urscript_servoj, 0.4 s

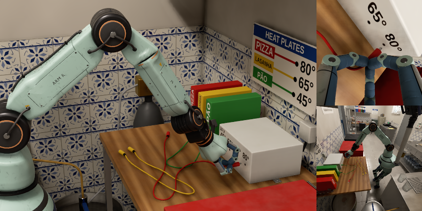R joints 7 36 105 -52 -13 112, 632 -33 61, 64 10 -76, 37 -91 20, 1, tips 0 -9 133, 4 3 130, -8 6 134. Torso joints 285. Base. Camera -13 -1258 817, 29 88 -37, 95 -31 0
servoj([0.1147, 0.6317, 1.8369, -0.9041, -0.2321, 1.9615])
rq_move(254)
set_thumb([0.000, -0.009, 0.133])
set_index([0.004, 0.003, 0.130])
set_middle([-0.008, 0.006, 0.134])
set_torso([0.285])
set_base([0.000, 0.000, 0.0000])

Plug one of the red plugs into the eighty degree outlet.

servoj([0.1063, 0.6570, 1.7796, -1.0161, -0.1885, 2.1040])
rq_move(255)
set_thumb([0.000, 0.003, 0.124])
set_index([-0.006, -0.003, 0.122])
set_middle([0.007, -0.004, 0.121])
set_base([0.000, 0.000, -0.0001])
